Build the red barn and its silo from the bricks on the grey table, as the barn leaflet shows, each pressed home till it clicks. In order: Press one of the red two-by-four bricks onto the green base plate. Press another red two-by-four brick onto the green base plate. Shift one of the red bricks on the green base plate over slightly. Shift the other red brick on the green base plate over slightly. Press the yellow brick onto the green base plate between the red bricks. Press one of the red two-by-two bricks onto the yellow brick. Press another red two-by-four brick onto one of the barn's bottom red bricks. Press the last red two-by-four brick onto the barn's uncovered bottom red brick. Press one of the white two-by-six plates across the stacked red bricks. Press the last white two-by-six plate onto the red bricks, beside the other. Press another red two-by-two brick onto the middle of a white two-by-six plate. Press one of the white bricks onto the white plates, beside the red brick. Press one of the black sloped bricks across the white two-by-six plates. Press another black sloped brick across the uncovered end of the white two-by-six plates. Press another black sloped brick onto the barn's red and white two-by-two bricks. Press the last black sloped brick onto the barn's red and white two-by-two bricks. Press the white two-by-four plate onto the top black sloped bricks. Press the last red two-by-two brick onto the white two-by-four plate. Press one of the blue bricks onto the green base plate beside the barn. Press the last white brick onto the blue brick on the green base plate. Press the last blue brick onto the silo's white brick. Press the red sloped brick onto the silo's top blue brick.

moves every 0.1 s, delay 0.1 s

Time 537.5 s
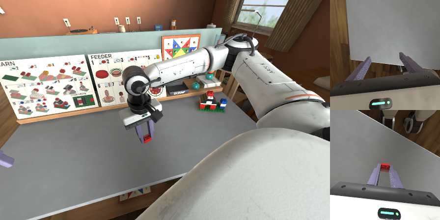C544 R485604318500600500412500452031e556528339 L371590277500600500586500551106e380531203 E463544

R555490536500532499500e561500484
R555490536500532499500e556505480
R555491537500532499500e551507477
R555492537500532499500
R555493536500532499500
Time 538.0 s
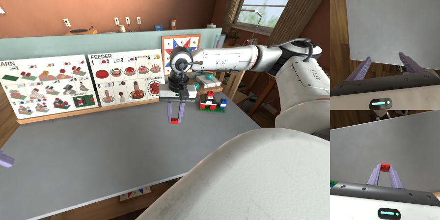C543 R514598338499600500401499510031e589530330 L371590277500600500586500551106e380531203 E463544

R555493536500532499500
R555494537501532499500
R555495537501531499500
R555496537500531499500
R555497537500532499500
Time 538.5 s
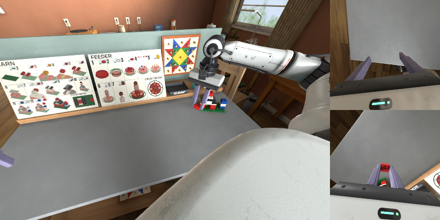C543 R544595357499600500424500565031e607536317 L371590277500600500586500551106e380531203 E463544

R556500537501532499500
R556502537501532499500
R555505537501532499500
R553508537501531499500
R548515534501528499500
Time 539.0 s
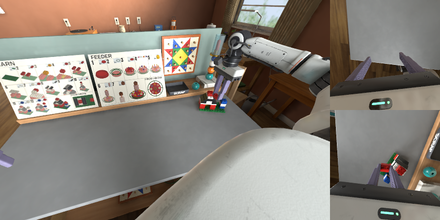C543 R574595377499600499475501597031e611537312 L371590277500600500586500551106e380531203 E463544

R541522528501524499500
R527524519501515499500
R513522511501507499500
R504516505501503499500
R501509502
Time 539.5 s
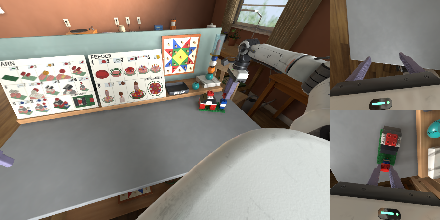C544 R593605389499600499511501599031e608537316 L371590277500600500586500551106e380531203 E463544

R499504501
R499502500
hold
hold
R500502500
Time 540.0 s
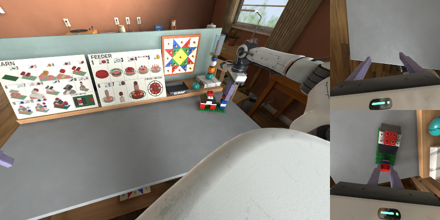C544 R593608390500600500513500599031e608538316 L371590277500600500586500551106e380531203 E463544

R499503500
R499503501
R499503501
R500503500
R500504500
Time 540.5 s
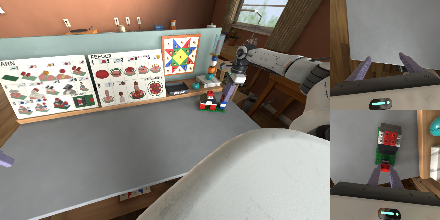C544 R593610390500600500512500599031e608538316 L371590277500600500586500551106e380531203 E463544

R500506500
R500509500
R500512500
R500513500
R501514500
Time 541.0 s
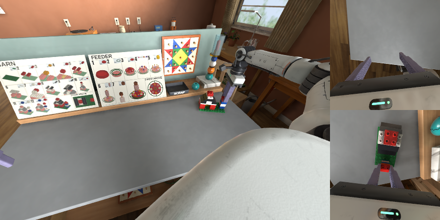C543 R593611390500600500512500599031e608538317 L371590277500600500586500551106e380531203 E463544

hold
hold
R500507500
R500501500499499500511
R500500500
R500500500500500500500
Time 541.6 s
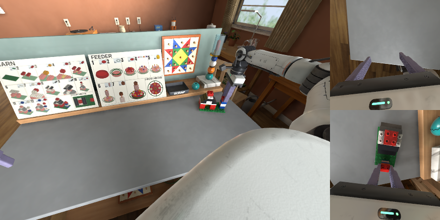C543 R593611390500600500512500599031e608538316 L371590277500600500586500551106e380531203 E463544

hold
hold
hold
R500497500
R502482499
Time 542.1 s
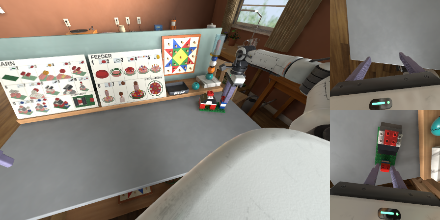C544 R593611390500600500512500599042e608538316 L371590277500600500586500551106e380531203 E463544

R507467499
R527464496
R548470493500500500538
R552478493
R545482494
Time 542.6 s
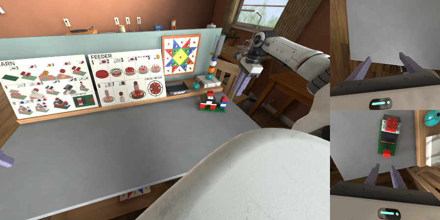C543 R607595388499600501512500599042e610537313 L371590277500600500586500551106e380531203 E463544

R533487496
R522492497
R511497498
R503499500
hold
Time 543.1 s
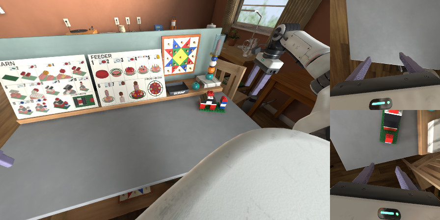C543 R620590386499600500512500599080e611537312 L371590277500600500586500551106e380531203 E463544

hold
R500500500
hold
hold
hold
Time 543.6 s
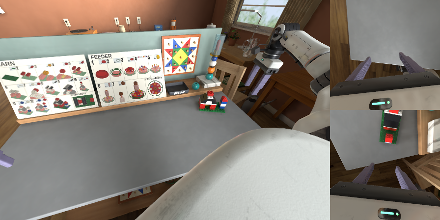C543 R620590386500600500512500599080e611537312 L371590277500600500586500551106e380531203 E463544

hold
hold
hold
hold
hold
